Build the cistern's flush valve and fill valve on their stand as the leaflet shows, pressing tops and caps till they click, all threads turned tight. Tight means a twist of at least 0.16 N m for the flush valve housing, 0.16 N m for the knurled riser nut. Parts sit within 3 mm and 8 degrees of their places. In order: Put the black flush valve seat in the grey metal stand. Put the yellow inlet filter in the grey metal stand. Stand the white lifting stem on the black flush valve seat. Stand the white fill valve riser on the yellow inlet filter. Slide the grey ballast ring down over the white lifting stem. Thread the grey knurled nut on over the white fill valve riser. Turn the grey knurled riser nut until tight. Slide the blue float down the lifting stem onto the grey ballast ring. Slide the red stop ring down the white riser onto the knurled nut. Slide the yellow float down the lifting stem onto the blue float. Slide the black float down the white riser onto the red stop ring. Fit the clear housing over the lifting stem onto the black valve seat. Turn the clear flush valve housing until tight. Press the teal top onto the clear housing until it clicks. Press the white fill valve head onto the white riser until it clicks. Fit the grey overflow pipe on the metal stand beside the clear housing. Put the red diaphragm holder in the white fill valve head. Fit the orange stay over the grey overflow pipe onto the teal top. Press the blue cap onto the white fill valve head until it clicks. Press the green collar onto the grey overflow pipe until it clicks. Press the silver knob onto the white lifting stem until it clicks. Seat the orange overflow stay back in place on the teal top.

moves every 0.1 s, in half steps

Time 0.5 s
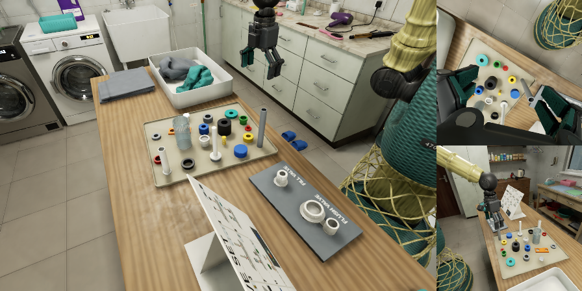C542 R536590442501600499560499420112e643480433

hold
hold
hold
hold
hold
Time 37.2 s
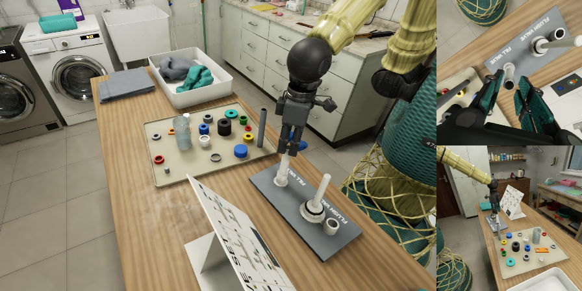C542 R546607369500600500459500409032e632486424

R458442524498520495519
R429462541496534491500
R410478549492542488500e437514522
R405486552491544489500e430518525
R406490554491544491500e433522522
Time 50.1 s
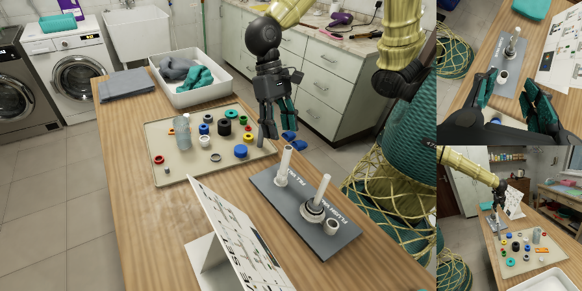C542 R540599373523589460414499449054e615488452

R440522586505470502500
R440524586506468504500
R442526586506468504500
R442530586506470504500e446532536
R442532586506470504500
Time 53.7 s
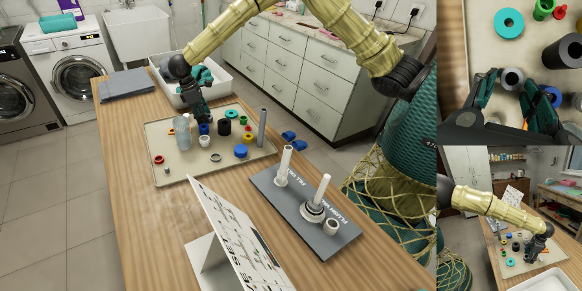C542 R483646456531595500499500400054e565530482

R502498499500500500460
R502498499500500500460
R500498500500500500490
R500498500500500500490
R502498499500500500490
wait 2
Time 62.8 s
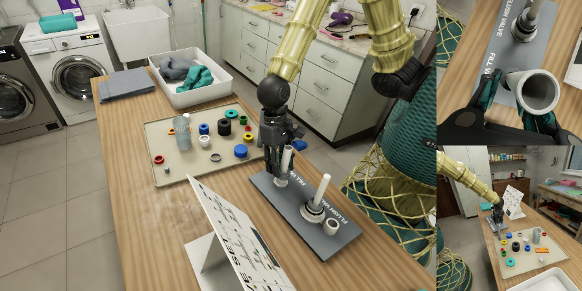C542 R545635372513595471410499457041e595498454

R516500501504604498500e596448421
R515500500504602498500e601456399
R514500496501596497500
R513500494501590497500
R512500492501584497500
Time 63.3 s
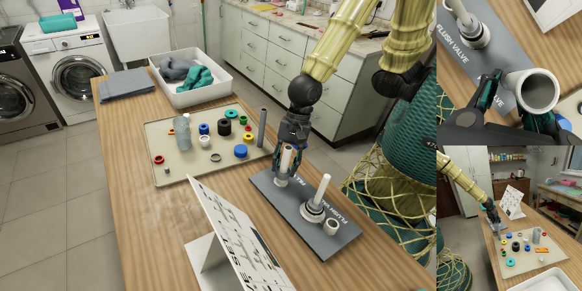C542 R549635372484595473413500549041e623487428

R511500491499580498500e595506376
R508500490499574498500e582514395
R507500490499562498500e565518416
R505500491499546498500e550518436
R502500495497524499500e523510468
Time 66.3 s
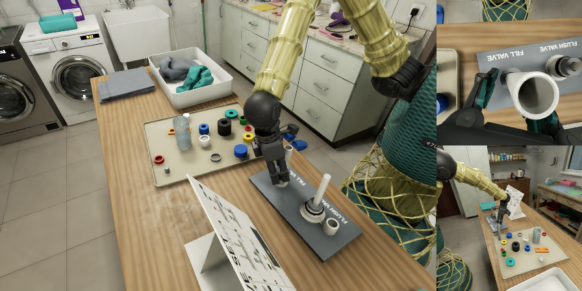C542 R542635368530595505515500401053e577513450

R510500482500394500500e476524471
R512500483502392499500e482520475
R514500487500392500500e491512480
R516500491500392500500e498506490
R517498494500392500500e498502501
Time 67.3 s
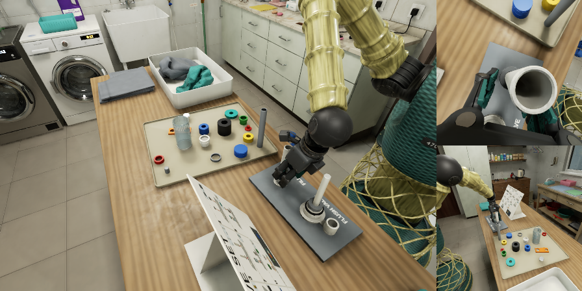C542 R549635365483595526584500554053e572518453

R510500513500394500500e486520581
R508500514502392499500e482528592
R506500517502394499500e479538599
R501500517499400498500e479546604
R496500515499406498500e480554601
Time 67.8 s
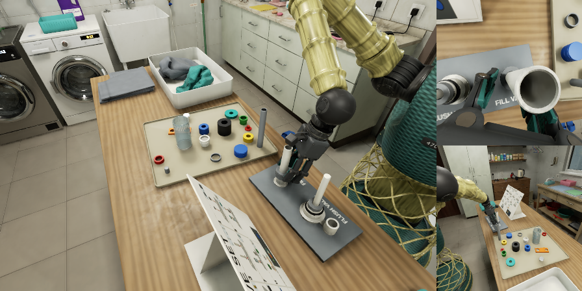C542 R551635369469595499497500600053e567527478

R495500513500412500500e480560592
R494502511500416500500e483562584
R493500510500420500500e486562575
R493500508500424500500e487560563
R492500506500434500500e488550547
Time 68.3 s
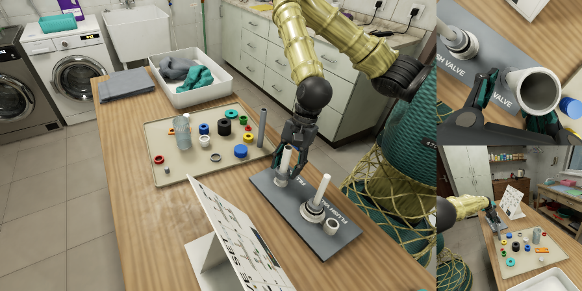C542 R549635372481595476420500560053e562543500

R493500503500448500500e491538533
R498500501500472500500
hold
hold
R500498500500500500460
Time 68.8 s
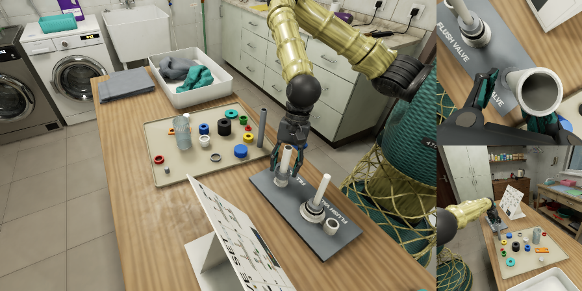C542 R548635373488595472408500539053e561548504

R500500500500500500460
R500500500500500500460
R500500500500500500460
hold
R502500499e493516503
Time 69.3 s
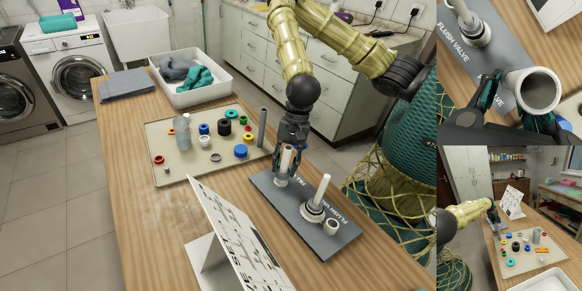C542 R548635373488595471408500539040e561548505

Re487530506
Re487534506
Re489530505
R504500498500516500500e492516497
R507500497500540500500
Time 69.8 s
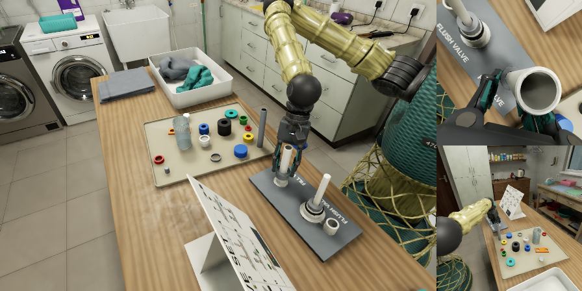C542 R549635373486595472410500544040e558555506

R508500494500558500500e509450461
R509500491501570497500
R508500490499578498500
R508500488500584500500e508442426
R507500486500588500500e508446417
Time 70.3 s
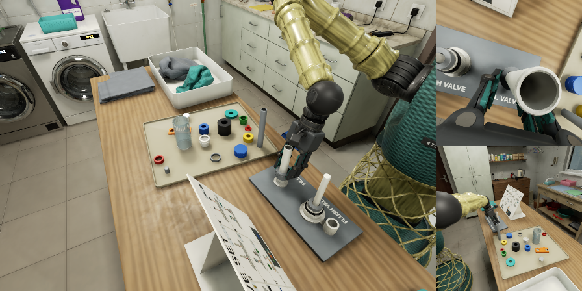C542 R551635371473595485451500587040e561540490

R504500485500592500500e510448412
R501500484500598500500e511452407
R498500486498602501500e512458406
R495500485498606501500e512466411
R492500486498608501500e512476420
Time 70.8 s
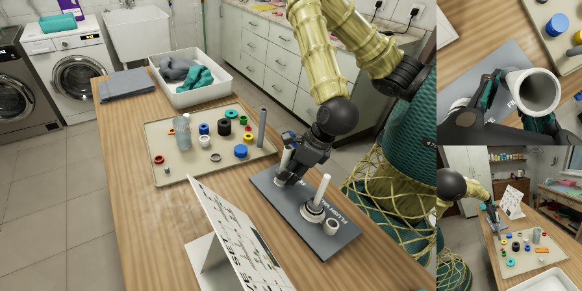C542 R550635366475595516551499586040e564527465

R491500489499608503500e511484431
R488500492501606502500e506492447
R487500495499606503500e506494460
R487500500499608503500e504496474
R486500502499608503500e502496486
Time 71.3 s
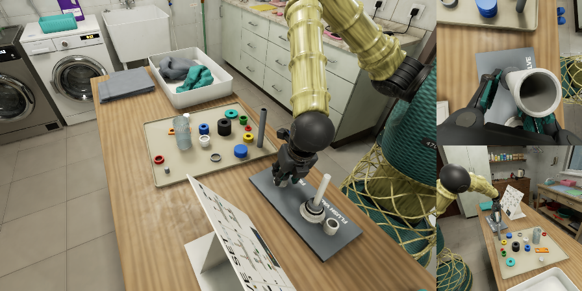C542 R546635364501595530600499499040e565525451

R487500506501608502500e504494498
R489500509501608502500e507492510
R490500511501608502500e510488522
R493500514501608502500e514484531
R496500515501606502500e521476537
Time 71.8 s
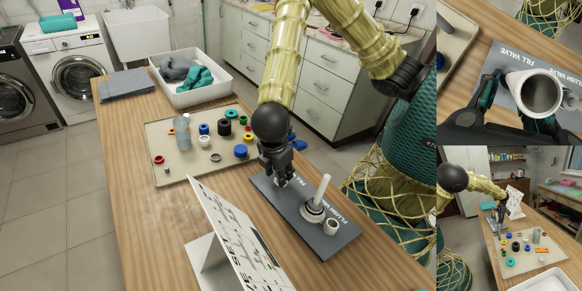C542 R542635366528595514549499413040e567523455

R499500518501606502500e526470539
R501500517503608501500e535462539
R506500517503608501500e545456532
R507500516503606501500
R511500515502606499500
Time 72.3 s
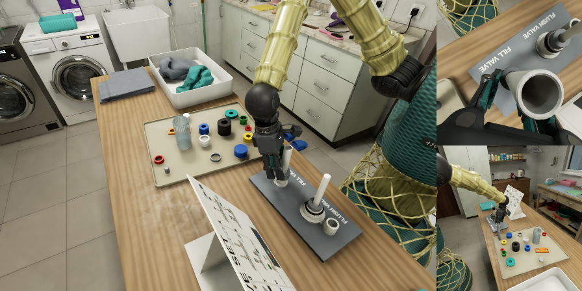C542 R543636371526595484449499414040e578513465

R514500511502606499500
R515500509502606499500e587428460
R516498506502606499500e595430437
R516498501502604499500e601434412
R516498497504600498500e603446394
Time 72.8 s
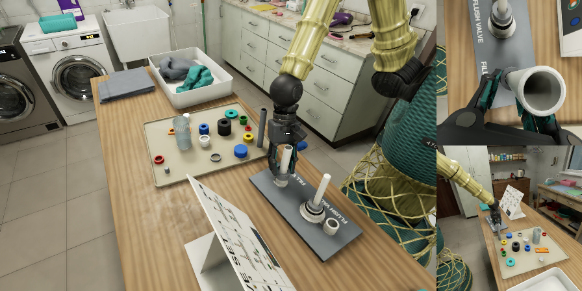C542 R546636373503595468401500490040e602494453

R514498496504592498500e603458383
R512498492501586497500
R511498491499582498500
R508498490500578500500
R508498490500572500500
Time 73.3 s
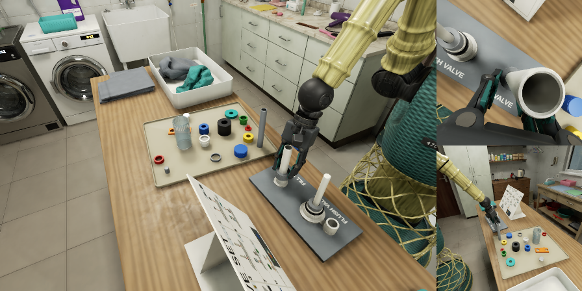C542 R550636372477595480433500574040e630488418

R505498491497562499500
R503498492498546501500
R502498495498524501500
hold
hold
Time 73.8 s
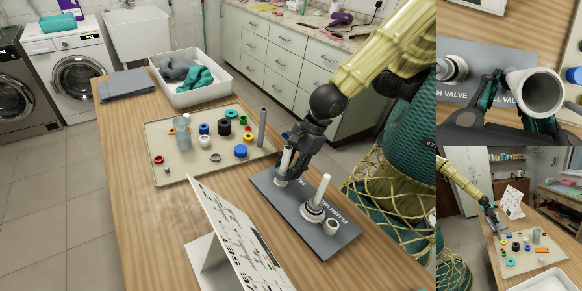C542 R551636370472595489464500593040e645492399

R500498500498498501513
hold
hold
hold
R500500500500492500500
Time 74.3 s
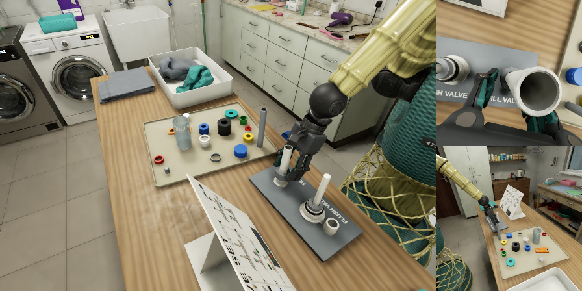C542 R551636370472595488463500593053e644491400

R499500503502470499500e468488545
R497500508500448500500e446482571
R494500511500432500500e433484585
R492500510500422500500e419488598
R489500509500414500500e404498614
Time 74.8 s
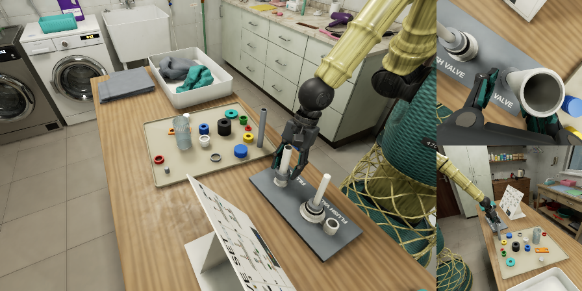C542 R550636372479595478427500568053e629488419

R486500508502410499500e398508619
R485500505501406497500e397522613
R485500500499398498500
R484500499500394500500
R485502496500392500500
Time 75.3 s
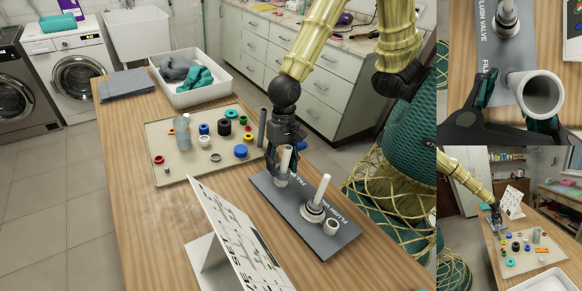C542 R546636373508595470404500472053e602494447

R487500491502392499500
R488500488502394499500e419556526
R491500484500394500500
R494500483500392500500
R500500480502392499500
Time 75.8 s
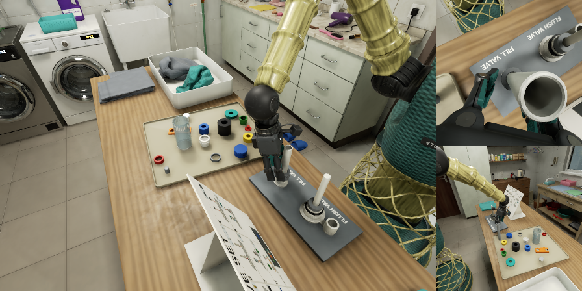C542 R542636370529595492476500403053e581509453

R502500481502392499500e458540475
R505502482500392500500e465534476
R509502485500394500500e476524471
R513500485500394500500e486516474
R516498486500392500500e493512479
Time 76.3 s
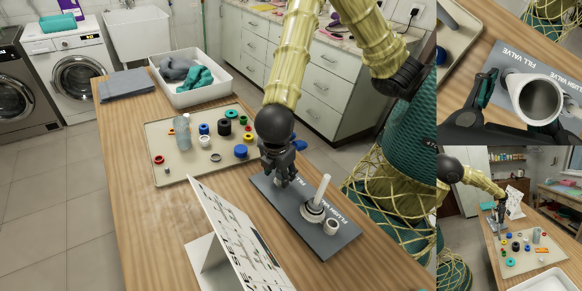C542 R543636366523595519564500423053e573517446

R516500491500392500500e497506488
R515500495500394500500e498502501
R519500498501394502500e499500512
R518500501501392502500e498500525
R518498505500392500500e496502539
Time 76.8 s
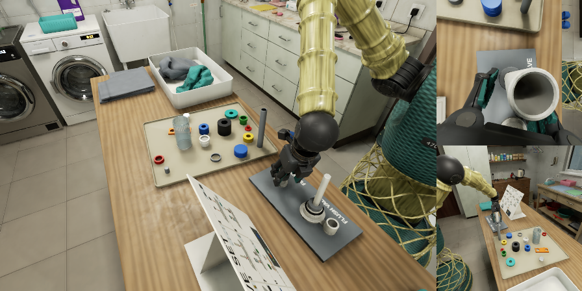C542 R548636364492595529596500527053e572518447

R515498509500394500500e493504556
R512500512500392500500e489510569
R510502513502392499500e485518579
R508500514500394500500e482530592
R505498515500396500500e481538603
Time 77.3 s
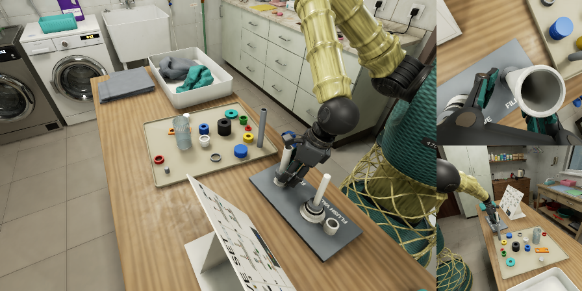C542 R551636367470595508525500597053e569522467

R501498517500400500500e479548604
R499502516500406500500e479554599
R495502513502412499500e482558592
R492500512502416499500e484562582
R493500510499420498500e486562575
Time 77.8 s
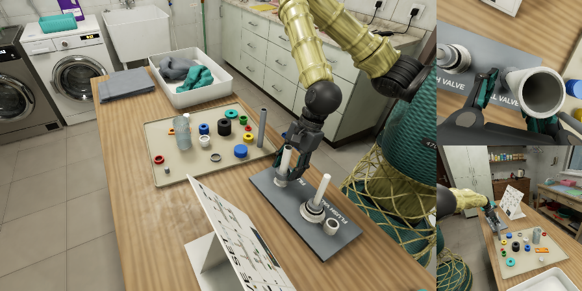C542 R550636371475595482440500580053e564537493

R493500508499426498500e487558563
R492500506500436500500e488552547
R493500503500450500500
R498500501500474500500
hold
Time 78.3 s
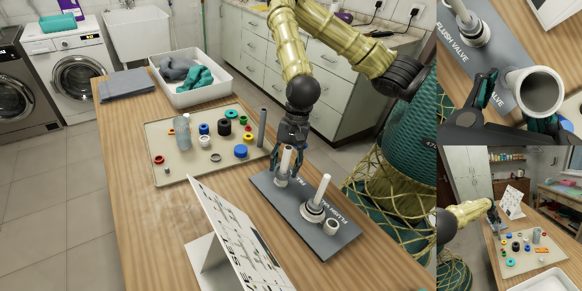C542 R548636373488595472408500539053e561548504

hold
hold
R500500500500500500460
R500500500500500500460
R500500500500500500460
